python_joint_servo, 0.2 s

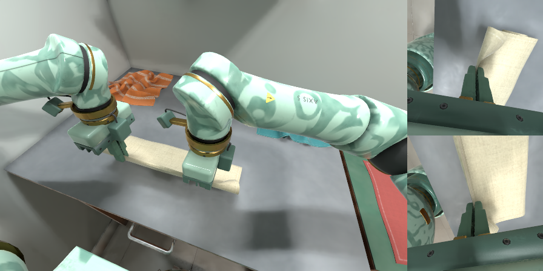R joints 101 -1 -79 107 -133 127 -27, 365 67 864, -10 -1 -100, 100 1 -10, 2. L joints 95 72 -69 140 144 -126 23, 364 280 862, -10 1 -100, 100 -1 -10, 2. Torso joints 164. Base. Head 18 50. Camera 223 24 1190, 61 20 -77, 31 -95 0
right.servo_j([1.758, -0.009, -1.373, 1.872, -2.315, 2.212, -0.477])
right.gripper.move(0.002)
left.servo_j([1.656, 1.257, -1.204, 2.444, 2.516, -2.205, 0.396])
left.gripper.move(0.002)
torso.move(0.164)
base.move(0.000, 0.000, 0.000)
head.move(0.316, 0.872)

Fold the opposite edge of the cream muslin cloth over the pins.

right.servo_j([1.684, -0.011, -1.388, 1.889, -2.354, 2.214, -0.467])
right.gripper.move(0.000)
left.servo_j([1.578, 1.272, -1.216, 2.466, 2.441, -2.155, 0.364])
left.gripper.move(0.000)
